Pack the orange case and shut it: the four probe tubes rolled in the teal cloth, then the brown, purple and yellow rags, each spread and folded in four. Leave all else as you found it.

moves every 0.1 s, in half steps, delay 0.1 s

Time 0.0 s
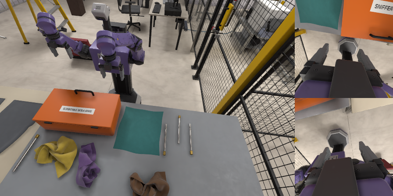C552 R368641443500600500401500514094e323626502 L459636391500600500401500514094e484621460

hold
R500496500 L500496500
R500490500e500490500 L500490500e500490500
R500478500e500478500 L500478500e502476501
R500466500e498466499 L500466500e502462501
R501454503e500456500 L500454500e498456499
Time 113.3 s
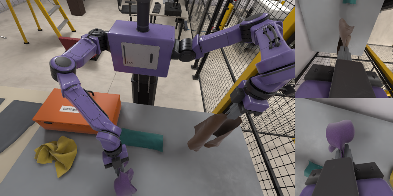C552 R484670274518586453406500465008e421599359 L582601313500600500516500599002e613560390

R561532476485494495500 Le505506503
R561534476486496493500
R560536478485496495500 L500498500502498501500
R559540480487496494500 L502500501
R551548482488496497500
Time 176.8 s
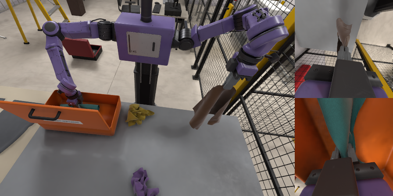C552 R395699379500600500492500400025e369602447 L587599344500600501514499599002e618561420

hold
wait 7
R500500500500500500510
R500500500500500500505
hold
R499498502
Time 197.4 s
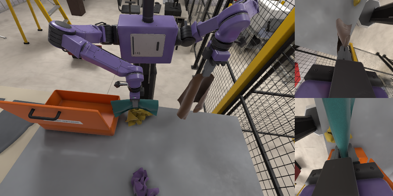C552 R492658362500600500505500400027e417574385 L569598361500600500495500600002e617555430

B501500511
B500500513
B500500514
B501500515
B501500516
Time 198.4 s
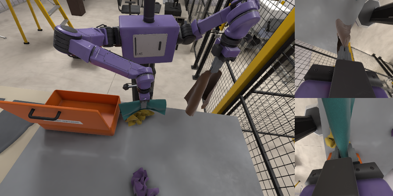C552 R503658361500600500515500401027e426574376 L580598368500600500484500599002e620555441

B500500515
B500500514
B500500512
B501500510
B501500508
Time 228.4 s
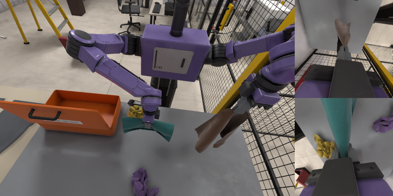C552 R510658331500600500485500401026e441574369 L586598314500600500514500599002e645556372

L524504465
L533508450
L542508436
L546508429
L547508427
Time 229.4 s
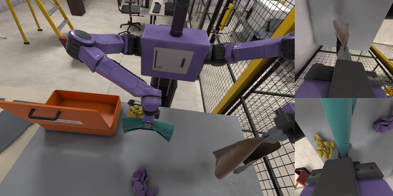C552 R510658331500600500485500401026e441574369 L603601287499600501514499599002e639562360

R508502497 L547522436e479524465
R513506495 L542540454e494528475
R521510493 L537558474e514530489
R530514488 L528574498e534530503
R538518485 L522578515498500499500e544530515
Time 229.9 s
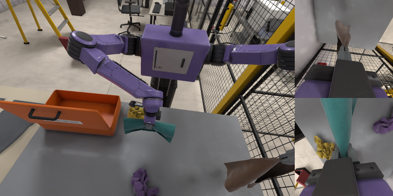C552 R512660329500600500485500401026e444575366 L613610276500600501514499599002e639568355

R541520484 L516580528
R542520483 L512578535
R542520483 L510574543
R541522484 L508570548
R541522484 L508568553
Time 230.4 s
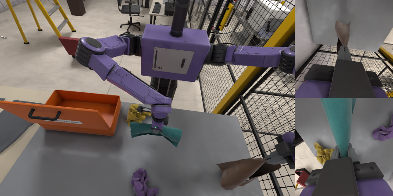C552 R522665325499600501485500401026e454578360 L616628283500600500514500599002e650574361

R541522484 L508566557
R542520483e536524480 L507564559
R542520483 L507564559
R542520483 L508564557e541544535
R542522483 L508564557
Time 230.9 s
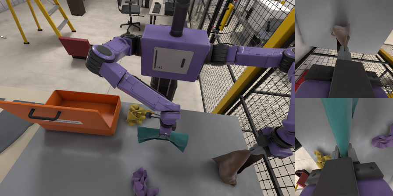C552 R531670321499600500485500401026e463583355 L618643295500600500514500599002e660581369

R542522483498498499500 L509564560
R541522484 L509564560
R541522484 L507564559
R538526485498500499500 L507564559
R535530488494500499500 L505564558
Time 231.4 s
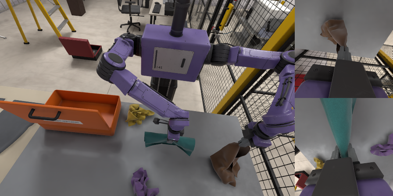C552 R540675318500600500486500401026e471587353 L620656307500600500514500599002e666590376

R533534492491500500500 L507564559
R531536495488500501500e531522495 L507562559
R527540500488500501500 L509562560
R522542506486500502500 L509562560
R517540511484500501500 L508560562
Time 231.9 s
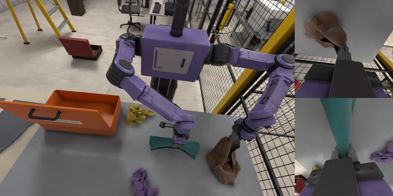C552 R548684316499600493486493401026e481592351 L622672322500600500514500599002e672603389

R514538516484500501500 L507560563
R512536521481500502500 L507560563
R508534529481500502500e526498501 L508560562
R508530533481500502500 L508560562
R507528537483500503500 L508560562
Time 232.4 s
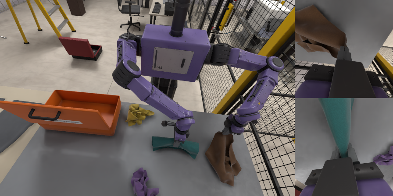C552 R551693319497598481486481403026e486592352 L624685334500600500514500599002e673613400

R505526536483500503500 L506558561
R502522532486498502500e525500503 L507552554
R502518528488500501500e511506501 L505542545
R502512519491500500500e501514498 L503530530
R501508512493500501500e499516497 L502518519
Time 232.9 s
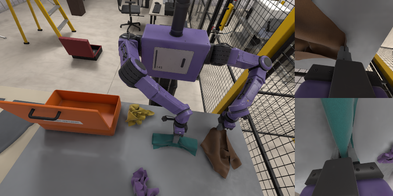C552 R552699327496595468487468406026e491592352 L625698348500600500514500599002e671620414

hold
R501500503 L500504504
hold
L499500502
hold
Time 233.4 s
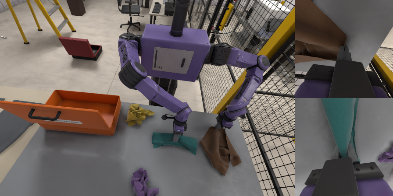C552 R552700328495594466487466407026e491594352 L626700349500600500514500599002e671621416

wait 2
R499500502500500500490 L500498500500500500510
R498504504500500500510 L500498500500500500521
R499504506500500500505 L501498503
R501502507503500499512 L499496506500500500505
R502500510507500499500 L500494509
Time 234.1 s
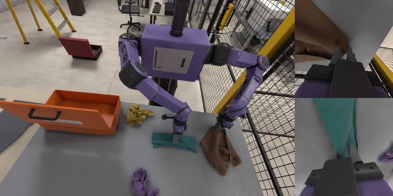C552 R552700329495594466487466407031e491594352 L626700350500600500514500599028e671621417

R501498512514500498510 L501490507
R500498513521500497500 L502484505
R501496512521500497500 L499480502
R501494507514500498500 L498478499
R500490504507500499500 L497480496
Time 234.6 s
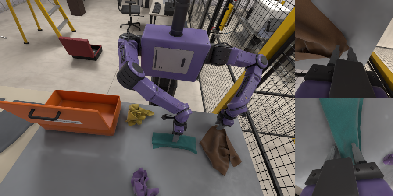C552 R552700331497597477487476404049e488595352 L626697351500600500514500599028e671621419

R501486503504500500500 L496472494
R501478503504500500500 L491460491
R500470504505500498500 L483446485
R498464504507500499500e482486500 L473438478
R496462505507500499500e478486500 L459444469
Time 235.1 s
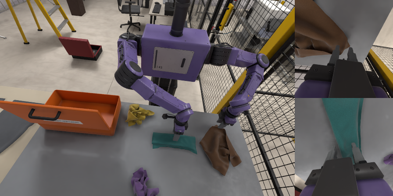C552 R553695332498598482486482403049e486592352 L624688349500600500514500599028e672619415

R491462500507500499497 L447456463
R484466497507500499500 L438476459
R476474490509500500496 L432492456
R469482487509500500500 L428500456
R464488483507500499497 L429502454
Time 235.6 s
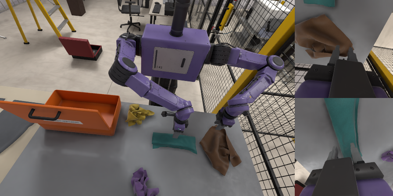C552 R549688332498599488486488402042e479589352 L611681340500600500514500599028e672605390

R462492482507500499500 L428502456
R461492483507500499500 L428504456
R463492484507500499500e463504502 L427504458
R463492484507500499494e461506503 L428504456
R464492483e465506503 L426502455
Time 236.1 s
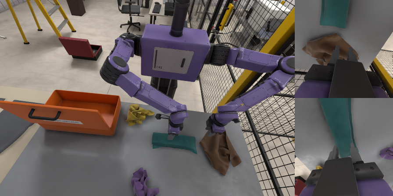C552 R541685328499600493486493401033e471589352 L595682330501600500514500599028e660590365

R464492483504500500497 L426504455499498502500
R464492483507500499500 L425504457
R465492485507502499500 L427504458
R469494485 L438502463e444500455
R475494488504500500500 L449502468e457508466
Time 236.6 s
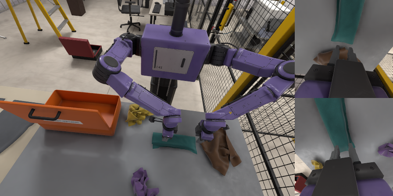C552 R533684324500600498486498401030e464590353 L578682320501600500513500599028e643586350

R482496491 L467502477e468504478
R489496495503500499497 L478502485e480502486
R495500497500500500497
hold
hold
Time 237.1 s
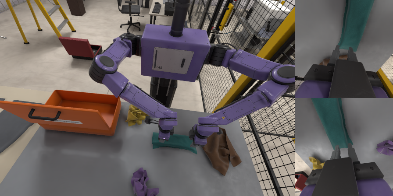C552 R530683322500600500486500401027e462590354 L572683317500600500513500599028e639587346

L500500500
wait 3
R498502499 L503504499
R496508498 L504508495500500500497
R490518493 L511518492
R485528490502500501496 L515526487500502500496
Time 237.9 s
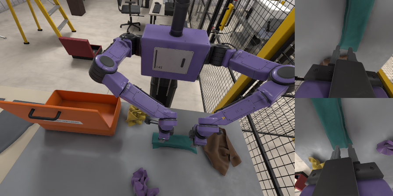C552 R529684322500600500486500401027e462591354 L572684316500600500513500599025e639588346

R477538484 L519538483
R474546481e489532499 L524546478500500500497
R474554481e489538499 L526554479500500500500
R477556482e494538499 L522556482
R486552489e501532498 L515552487
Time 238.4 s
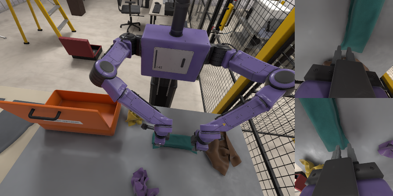C552 R524694318500600501486501401023e461598353 L577694312500600500514500599018e639594345

R494542495500500500497e504530497 L507544495
R498530499 L503530499
R499520502 L500520500
hold
hold
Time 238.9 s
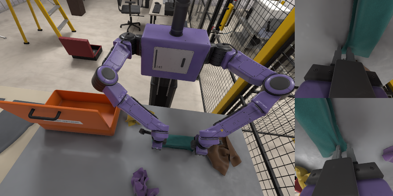C552 R523702317500600501486501401020e461602353 L579701311500600500514500599018e638597344

hold
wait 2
R500502500 L500502500
R500504500
R500506500
R500504500500500500490 L499502502500500500491
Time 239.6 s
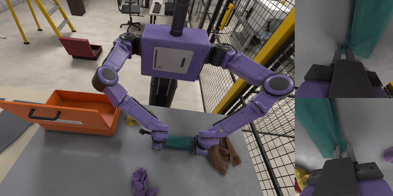C552 R523702317500600501486501401020e461603353 L579702311500600500514500599018e637597344

R500506500
hold
L500502500
R500506500498500499495 L501504498500500500495
R500506500498500499495 L501504498
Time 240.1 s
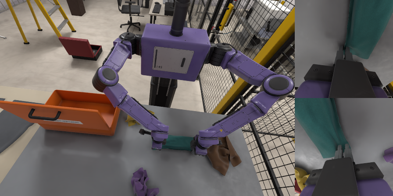C552 R523703317500600501486501401001e462603353 L579702311500600500514500599001e637597344

hold
R498504499500500500500
L501504498
R500506500 L500506500
hold
L500504500
hold
hold
L500506500
hold
hold
L501504498
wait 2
L500506500
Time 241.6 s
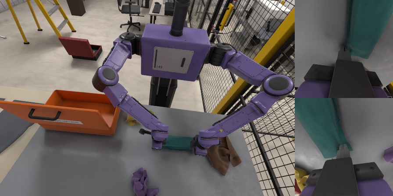C552 R523702317500600500486500401000e462603353 L579702311500600500514500599001e637597344

hold
hold
L500504500
hold
hold
hold
L501506498
hold
hold
L500504500
hold
L500506500
R498508499
hold
R500506500
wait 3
L501504498
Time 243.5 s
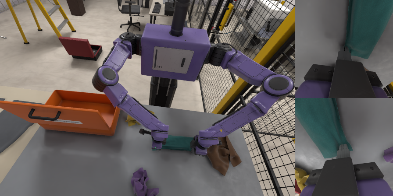C552 R523702317500600500486500401000e462603353 L579702311500600500514500599001e637597344

hold
hold
L500506500
hold
hold
hold
hold
hold
L500504500
hold
hold
L500506500
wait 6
R498502499500500500506 L501500498501500498505
R499496497500500500510 L501494498501500498508
R499486497500504500500 L499482497503496499500
R501474498501510498500 L499472497502490501503
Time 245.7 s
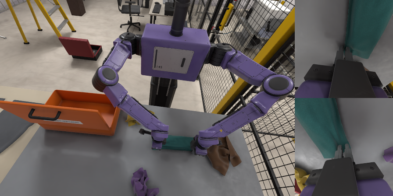C552 R523702317500600500486500401010e462602353 L579702311500600500514500599009e637596344

R501474498501522498500 L499474497500478500500
R501482498500534500504e500486500 L498482499500466500500e501490503
R502488496500540500500e503488499 L498490499500460500500e497490501
R503492495500542500500e506490501 L499492497500456500504e498496499
R503492495500544500500e507488499 L497492496500456500500
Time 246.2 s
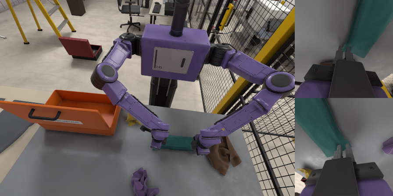C552 R523698316500600500465500406014e462598353 L578698310500600501492499600016e637593344

R502492496500544500504 L496492498500456500500
R502492496500544500500 L496492498500456500500
R502492496500544500503 L498492499500456500505
R503492495500544500500 L499492497501456498500
R503492495500544500500 L499492497501456498500
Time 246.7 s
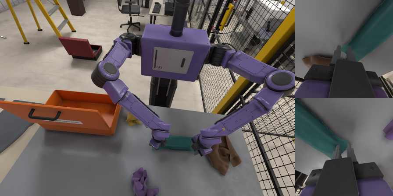C552 R523696316500600500438500422021e463596353 L578696310500600500461499592021e636591344

R502492496500544500500e507490499 L497492496500458500500e494492499
R502492496500544500504e505490503 L496492498500458500504e498494499
R502492496500544500500e509488500 L496492498500456500500
R502492496500544500500e509488500 L498490499500456500500
R503492495500544500500 L499492497500456500500
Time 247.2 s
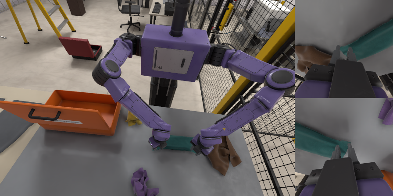C552 R524694314500600500413500451025e466592353 L577694309500600501430500571025e635588344

R503492495500544500505 L497492496500456500505
R503490495500542500500 L497492496500456500500
R502492496500542500500 L498492499500458500500
R502492496500536500500 L498492499500464500500
R501494498500530500500 L498494499500470500500e494492499
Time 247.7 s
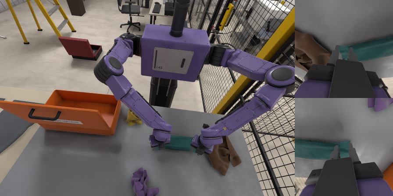C552 R524692313500600500402500480030e468589353 L577692308500600501411500546030e633586343

R501496498500522500500 L498496499501478498500
R501498498500514500500 L498498499500486500500
hold
L500500500500498500500
hold
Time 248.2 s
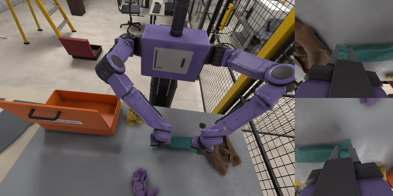C552 R525692313500600500400500496030e470587353 L577691308500600501405500531030e632584343

L500498500
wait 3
R499502502500502500500 L500504500500498500500
R499506502 L502508501500494500500
R498514504502504501500e499514497 L504514502500486500500
R498522504 L504522502498482499500
R496532503500504500500 L506532501498478499500e496516494
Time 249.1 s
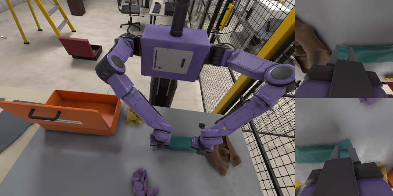C552 R525693313500600500400500497030e470588353 L577692308500600501404500527030e631584343

R497538501500504500500 L506540501497478501500
R499538502 L504540502499484502500
R501530503500502500500 L502534501
R499522502 L499522502500498500500
R500512500 L500514500
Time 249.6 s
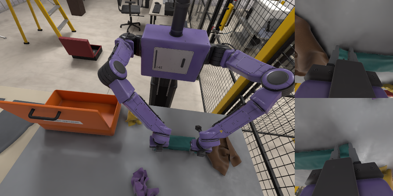C552 R524701314500600501400500500030e471593352 L578701308500600500401500514030e629589341

R500506500
R500502500
hold
hold
R500502500 L499500502
L499504502
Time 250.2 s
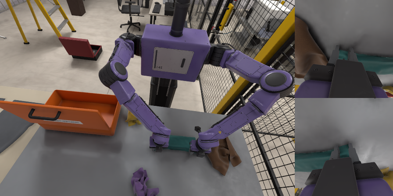C552 R524702313500600501400500500030e472594352 L578702308500600500401500514030e629589341

R499506502 L500506500
R500506500 L500506500
R500506500500500500486 L500506500500500500490
L500506500500500500490
L500506500500500500495
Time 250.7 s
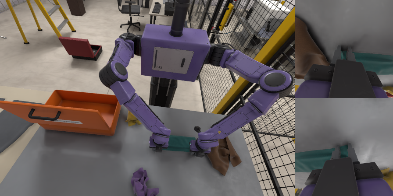C552 R524703314500600500400500500016e472594351 L578703309500600500401500514020e629589341

R498506499500500500497
hold
L503504499
R498506499500500500493 L503504499500500500492
R498506499500500500493 L503506499500500500492
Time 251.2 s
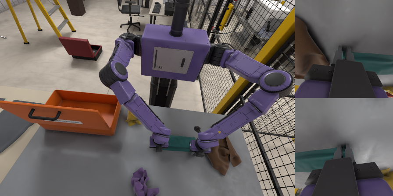C552 R525703314501600500400501500005e472594351 L577703309500600500401500514006e629589341

L503506499
L503506499501500498495
hold
hold
hold
hold
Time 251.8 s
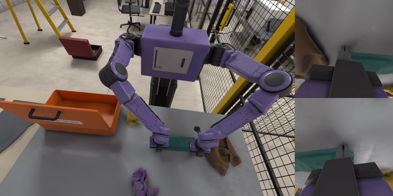C552 R525703314501600500400501500005e472594351 L577703309499600500401499514001e629590341

hold
hold
L504508500
hold
hold
R496508500501500503500 L505506498
hold
hold
R496506500 L504508500
hold
hold
L504506500
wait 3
L505508498
hold
hold
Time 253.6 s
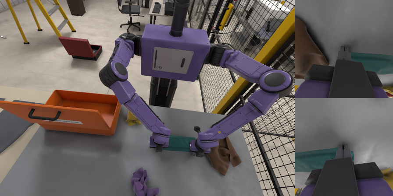C552 R525703314501600500400501500005e472594351 L577703309499600500401499514001e629589341

L504506500
R495508497
hold
L504508500
R494506499
hold
hold
hold
L505506498
hold
hold
L504508500
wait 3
